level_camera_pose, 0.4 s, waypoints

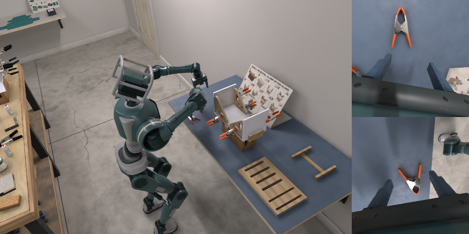R -8 1292 1514, -7 99 9, -83 -1 -56, 80. L 53 1248 1757, 16 98 14, 94 -19 28, 80. Base. Camera 2163, -8 65 76, 99 12 0
R498823628493599509417499444080 L513812689516598514594481528080 B500500500

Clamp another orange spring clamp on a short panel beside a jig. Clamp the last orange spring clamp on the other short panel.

R498828629494599510417500444080 L512828689493599510588501548080
